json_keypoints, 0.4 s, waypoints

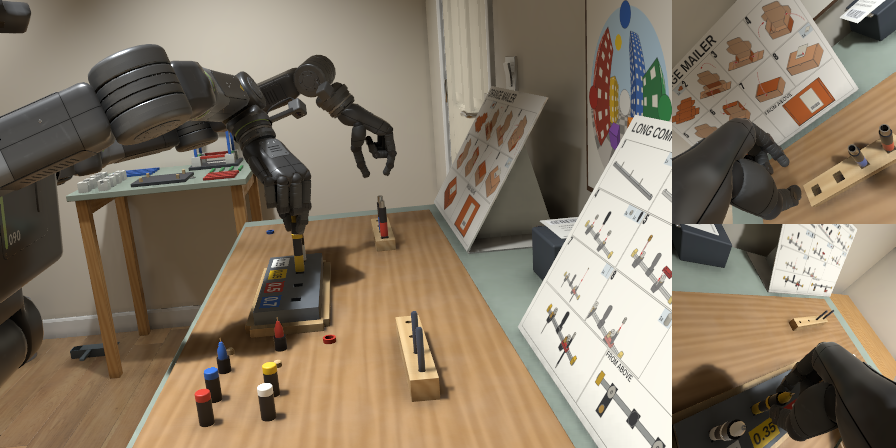R 496 36 121, 0 0 -100, 60 -80 0, 4, tips 14 33 124, 16 58 126, 6 45 63, -10 42 56, -22 41 51. L 643 356 139, 0 0 -100, -100 0 0, 13, tips 15 -27 125, 15 -67 125, 6 -43 74, -10 -40 66, -21 -39 60. Base. Camera 581 -996 371, -2 97 -24, 100 0 -10
{"right": {"points": [495.2, 36.0, 240.9, 488.4, 45.9, 120.9, 502.8, 26.6, 120.9], "thumb": [14.4, 32.6, 123.9], "index": [15.7, 58.1, 125.8], "middle": [6.4, 45.1, 62.9], "ring": [-10.1, 42.3, 56.3], "little": [-21.8, 41.4, 51.1]}, "left": {"points": [644.0, 355.8, 258.9, 626.9, 355.7, 138.9, 660.1, 355.6, 138.8], "thumb": [15.2, -26.8, 124.8], "index": [15.2, -67.0, 125.4], "middle": [6.2, -43.2, 73.7], "ring": [-9.8, -40.1, 66.0], "little": [-21.5, -38.6, 59.8]}, "base": [0.0, 0.0, 0.000]}

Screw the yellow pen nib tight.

{"right": {"points": [494.1, 37.5, 240.3, 490.0, 46.4, 120.2, 497.9, 28.0, 120.3], "thumb": [17.6, 38.6, 122.9], "index": [16.7, 52.2, 123.8], "middle": [6.4, 45.1, 62.8], "ring": [-10.1, 43.3, 56.3], "little": [-21.1, 40.4, 51.7]}, "left": {"points": [644.4, 356.0, 258.8, 627.9, 356.0, 138.9, 659.9, 355.9, 138.7], "thumb": [15.3, -26.9, 124.8], "index": [14.9, -65.7, 125.3], "middle": [6.6, -43.6, 73.2], "ring": [-9.8, -41.0, 64.9], "little": [-21.2, -38.8, 59.1]}, "base": [0.0, 0.1, 0.000]}
